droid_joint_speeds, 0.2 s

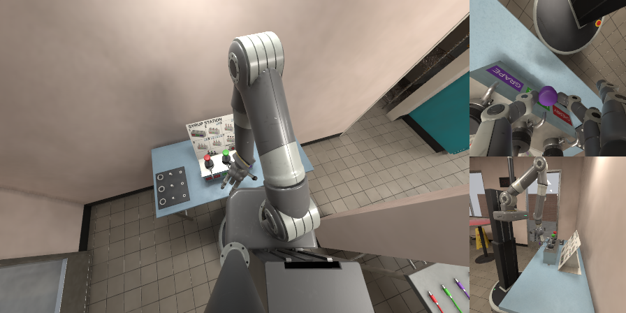R joints -21 45 4 146 -5 -18 -109, 315 144 140, 4 11 -99, -82 57 3, 30, tips 0 -28 175, 30 99 175, 0 26 177, -30 96 176. Torso joints 963. Base. Head 0 63. Camera 3 157 1023, 45 0 -89, -1 -100 0

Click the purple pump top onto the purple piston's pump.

[0.54, -0.76, 0.27, -0.01, 0.01, 0.94, -0.27, 0.90, 0.000, 0.000, 0.000, 0.000, 0.000, 0.000, 0.000, 0.000, 0.000, 0.000, 0.000, 0.000, 0.004, 0.000, 0.000, 0.00, 0.00, 0.00]
